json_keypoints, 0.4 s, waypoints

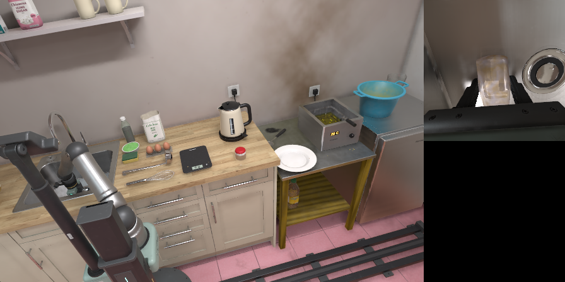R 466 370 758, 0 0 -100, 100 0 0, 53. Base. Camera -809 -384 1876, 82 -7 -57, -18 -98 -13
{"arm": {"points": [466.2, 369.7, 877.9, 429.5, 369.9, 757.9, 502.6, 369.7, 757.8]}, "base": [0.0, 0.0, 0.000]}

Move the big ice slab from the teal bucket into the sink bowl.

{"arm": {"points": [466.3, 368.7, 875.9, 413.4, 369.0, 755.9, 519.2, 368.6, 755.9]}}
